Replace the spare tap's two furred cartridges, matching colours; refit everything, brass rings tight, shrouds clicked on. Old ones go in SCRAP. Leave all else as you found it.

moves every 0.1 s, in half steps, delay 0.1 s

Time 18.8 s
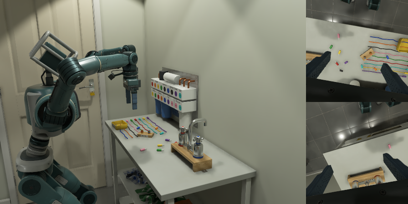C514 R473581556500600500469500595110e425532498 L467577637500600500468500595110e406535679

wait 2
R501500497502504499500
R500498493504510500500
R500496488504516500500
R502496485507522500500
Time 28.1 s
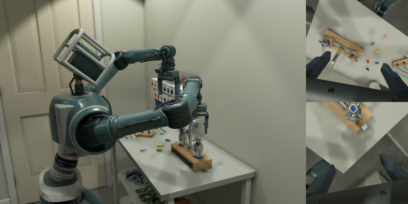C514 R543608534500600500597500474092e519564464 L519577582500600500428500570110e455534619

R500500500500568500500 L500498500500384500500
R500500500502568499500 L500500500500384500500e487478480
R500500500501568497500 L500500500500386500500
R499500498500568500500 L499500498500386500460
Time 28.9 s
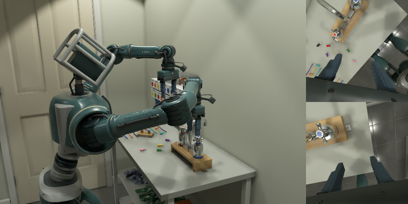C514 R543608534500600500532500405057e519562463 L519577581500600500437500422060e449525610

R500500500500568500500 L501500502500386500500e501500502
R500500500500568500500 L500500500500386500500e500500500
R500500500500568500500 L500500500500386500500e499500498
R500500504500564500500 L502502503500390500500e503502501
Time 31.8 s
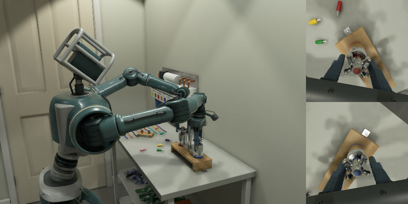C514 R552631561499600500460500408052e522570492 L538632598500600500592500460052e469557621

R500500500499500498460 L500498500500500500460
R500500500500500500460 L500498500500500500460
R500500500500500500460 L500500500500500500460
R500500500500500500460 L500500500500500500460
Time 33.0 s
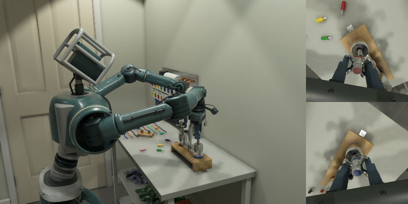C514 R551623557500600500458500409034e522566490 L534623596500600500592500460034e467552622

R483546416500516500500 L427528444
R483568423500516500500 L426548445
R484576430499514503500 L428554448
R485582438501514502500 L432560451
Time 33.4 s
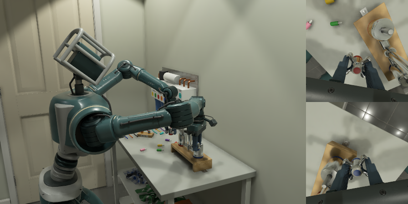C514 R548633540500600500448500415034e522568472 L519630584500600500592500460034e462546624

R489588448500514500500e497530462 L437566452
R492588465500514500500 L442574456
R496578482500512500500 L449576463e523510469
R496564490 L461576472500498500500e525514468
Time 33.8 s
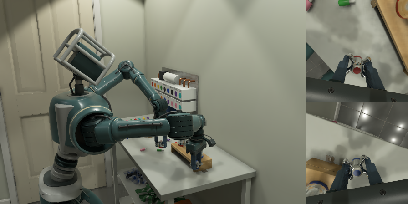C514 R546649531500600500440500420034e521575463 L507642575500600500592500460034e464547622

R500548496499502498500 L473572479e526524474
R500536500 L484562489e524536490
R501526502 L492548495e519542504
R500514500 L497534499e514538510
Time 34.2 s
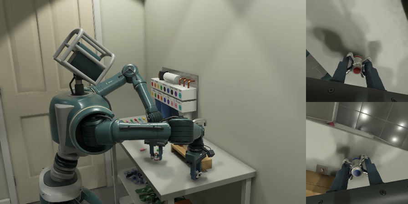C514 R545661530500600500438500422034e522580463 L501658571500600500592500460034e469551617

R500506500 L500524500e508530509
L502512499e505518504
L502508499
hold
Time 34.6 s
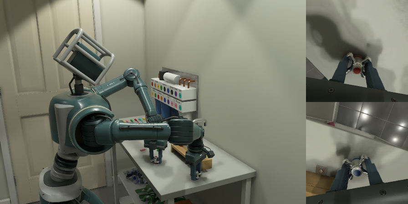C514 R545661530501600500438500422034e522580464 L500661570500600500592500460034e471557619

hold
R500506500499500503518 L502508499500500500518
hold
R500504500500500500500
hold
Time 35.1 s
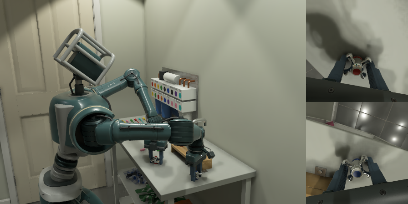C514 R545662530499600500438499422046e522581464 L501663570500600500592500461048e471558619

hold
hold
R500482500500500500509 L501482502500500500509
R500454500500498500500 L502452503
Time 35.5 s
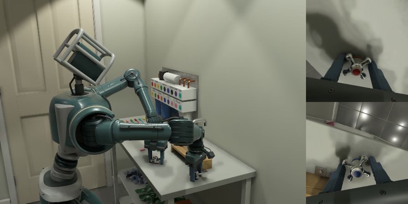C514 R545662530500600500438500422052e522580464 L501662570500600500592500461052e471558619

R499424498500496500500 L514426510
R497404499500494500500 L529412520
R491394501500494500500 L544412534
R480394498500494500500 L558418544
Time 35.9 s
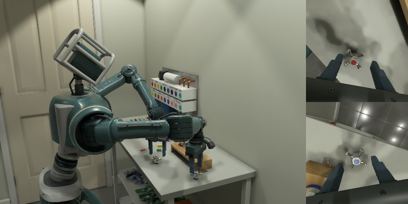C514 R545648530500600500440500420061e521575461 L504649572500600500592500461061e466552622

R466400498500494500500e485452483 L567430550
R454404498498494501500e483452484 L573438553500502500500
R444410497498494501500e483456487 L575448557
R434416501501494502500 L579454559
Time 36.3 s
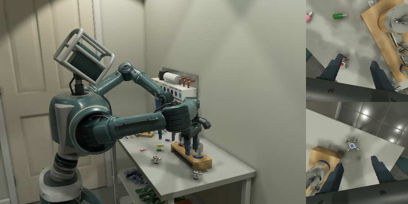C514 R538626530501600500443500417061e518565458 L517634583500600500592500460061e463550626

R432422507501494502500 L580470561500500500500
R432424519498494501500 L581492558
R457438541498494501500 L564524545
R502462564500494500500 L532556525
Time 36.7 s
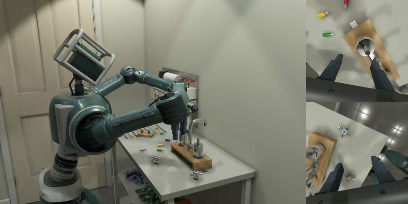C514 R525609531500600500447500415061e515557457 L534627595500600500592500460061e467555625

R545488576501494502500 L509572506
R569506577501494502500 L503566501
R579520571500494500500 L502544499
R584532563500494500500 L500520500
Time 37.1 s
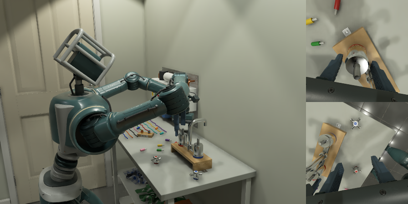C514 R531604545499600500451500413061e518555472 L538639598500600500592500460061e471563624

R581544555500494500500
R577558551501494497500
R560576540501494497500
R538594523501494497500
